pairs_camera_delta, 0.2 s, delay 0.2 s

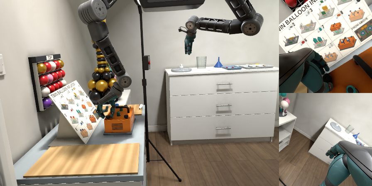R 345 -286 1566, 5 97 22, 7 -22 97, 96, tips 15 -12 123, 21 106 124, 4 106 125, -13 107 122. L -174 122 1196, 6 98 21, 100 -5 -4, 30, tips 15 -24 124, 24 -70 125, 6 -69 125, -10 -40 66. Base. Camera 476, -6 -97 -22

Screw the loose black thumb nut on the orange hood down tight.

R: position x=+0 y=+0 z=+0 | L: position x=-1 y=+0 z=-2 rotation rx=-3.2 ry=-53.4 rz=-11.4 grip=-8 thumb thumb_x=+0 thumb_y=-2 thumb_z=+0 index index_x=+0 index_y=+6 index_z=+0 middle middle_x=+0 middle_y=+4 middle_z=+0 ring ring_x=+0 ring_y=+0 ring_z=-1 | base forward=+0 left=+0 turn_left=+0.0
